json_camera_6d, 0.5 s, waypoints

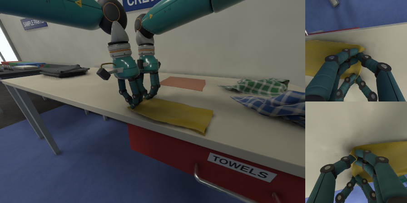R -17 -26 412, 3 95 30, 83 14 -54, 0, tips 0 -9 145, 12 5 147, -12 3 146. L -65 5 349, 14 88 44, -81 -15 56, 0, tips 0 9 146, 12 -3 147, -12 -2 146. Base. Head 0 26. Camera 975, 0 -90 -44
{"right": {"position": [-0.017, -0.026, 0.412], "rotation": [0.559, -0.268, 0.785, 0.829, 0.144, -0.541], "gripper": 0.000, "thumb": [0.000, -0.009, 0.145], "index": [0.012, 0.005, 0.147], "middle": [-0.012, 0.003, 0.146]}, "left": {"position": [-0.065, 0.005, 0.349], "rotation": [-0.568, 0.441, -0.695, -0.811, -0.153, 0.565], "gripper": 0.000, "thumb": [0.000, 0.009, 0.146], "index": [0.012, -0.003, 0.147], "middle": [-0.012, -0.002, 0.146]}, "base": [0.000, 0.000, 0.000], "head": [0.000, 0.451]}

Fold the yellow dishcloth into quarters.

{"right": {"position": [-0.007, -0.049, 0.396], "rotation": [0.558, -0.271, 0.784, 0.826, 0.275, -0.492], "gripper": 0.000, "thumb": [0.000, 0.001, 0.141], "index": [0.012, -0.003, 0.143], "middle": [-0.012, -0.005, 0.143]}, "left": {"position": [-0.057, -0.016, 0.332], "rotation": [-0.564, 0.439, -0.700, -0.826, -0.275, 0.493], "gripper": 0.000, "thumb": [0.000, -0.003, 0.141], "index": [0.012, 0.006, 0.143], "middle": [-0.012, 0.005, 0.143]}, "base": [0.000, 0.000, 0.000], "head": [0.000, 0.451]}
